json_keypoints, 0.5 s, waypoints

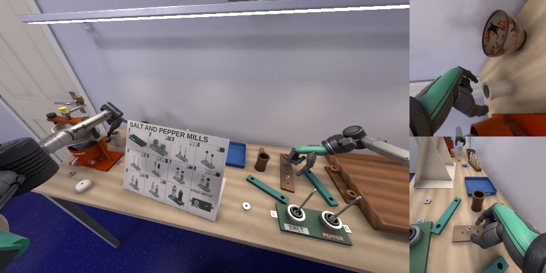R 553 -247 58, -40 25 -88, 55 84 -1, 13, tips 15 27 124, 15 67 126, 6 44 74, -10 40 66, -21 39 60. L 607 648 98, -17 62 -77, -96 -27 0, 43, tips 15 -7 124, 15 -87 126, 6 -43 74, -10 -40 66, -22 -39 60. Base. Camera 121 20 510, 78 19 -60, 22 -98 -2
{"right": {"points": [600.9, -276.4, 164.1, 544.2, -260.6, 58.2, 562.5, -232.6, 57.9], "thumb": [14.5, 27.0, 124.4], "index": [15.1, 66.9, 125.7], "middle": [6.4, 44.0, 74.3], "ring": [-9.7, 40.3, 65.7], "little": [-21.4, 39.2, 59.7]}, "left": {"points": [627.8, 574.1, 190.7, 576.9, 639.5, 98.3, 638.0, 656.6, 98.5], "thumb": [14.9, -6.7, 124.4], "index": [15.4, -86.9, 125.7], "middle": [6.4, -43.4, 74.2], "ring": [-10.0, -39.8, 66.3], "little": [-21.5, -39.0, 59.6]}, "base": [0.0, 0.0, 0.000]}

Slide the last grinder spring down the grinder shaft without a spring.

{"right": {"points": [588.4, -260.1, 137.8, 530.9, -245.5, 32.2, 549.3, -217.4, 31.4], "thumb": [14.6, 26.8, 124.5], "index": [14.9, 67.0, 125.9], "middle": [6.4, 44.1, 74.4], "ring": [-9.7, 40.2, 65.3], "little": [-20.7, 39.1, 59.3]}, "left": {"points": [629.8, 570.4, 163.5, 582.0, 636.8, 71.4, 635.5, 651.7, 71.1], "thumb": [14.9, -12.7, 124.4], "index": [15.4, -82.9, 125.7], "middle": [6.4, -43.4, 74.3], "ring": [-10.0, -39.7, 66.2], "little": [-20.7, -39.0, 59.7]}, "base": [0.0, 0.1, 0.000]}
